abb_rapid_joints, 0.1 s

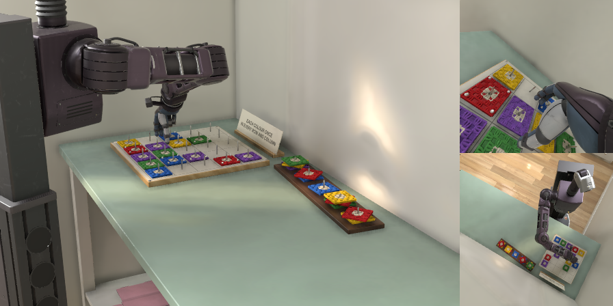R joints 83 2 -112 76 80 -31 16, 484 176 48, -3 0 -100, 40 92 -1, 68, tips 12 -1 104, 20 80 105, 5 80 105, -8 35 50, -19 34 46. Torso joints 668. Base. Camera -774 -1384 717, 66 67 -34, 71 -70 -1
MoveAbsJ [82.9,1.5,-112.0,75.7,80.0,-30.8,15.8], vmax, fine, tool0;
g_MoveTo 68.4;
Set_thumb [12.0,-1.2,104.3];
Set_index [19.7,79.7,105.3];
Set_middle [5.0,79.9,105.4];
Set_ring [-8.3,34.8,50.3];
Set_little [-18.5,33.9,45.5];
Set_torso [668.5];
Set_base [0.0,0.0,0.0];

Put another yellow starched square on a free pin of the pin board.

MoveAbsJ [84.7,2.5,-111.0,77.8,80.7,-32.3,16.3], vmax, fine, tool0;
g_MoveTo 69.7;
Set_thumb [12.0,-1.6,104.4];
Set_index [19.7,80.9,105.2];
Set_middle [5.0,80.0,105.4];
Set_ring [-8.3,33.8,53.3];
Set_little [-18.4,33.9,47.8];
Set_base [-0.1,0.1,0.0];
